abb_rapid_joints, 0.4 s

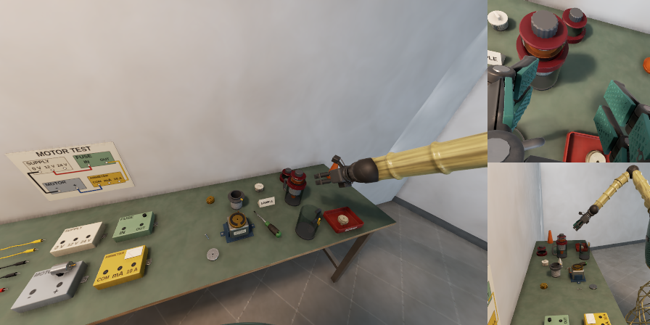R joints 159 48 -4 123 39 16 91, 717 -433 1125, 70 10 -71, 14 -99 0, 72. Torso joints 750. Base. Camera 138 -7 1618, 83 -5 -55, -6 -100 0
MoveAbsJ [158.7,48.0,-3.8,123.5,38.9,16.4,90.7], vmax, fine, tool0;
g_MoveTo 71.9;
Set_torso [750.4];
Set_base [0.0,0.0,0.0];

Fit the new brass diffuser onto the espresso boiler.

MoveAbsJ [150.8,41.2,4.9,121.2,39.4,8.3,87.8], vmax, fine, tool0;
Set_base [-0.1,0.0,0.0];
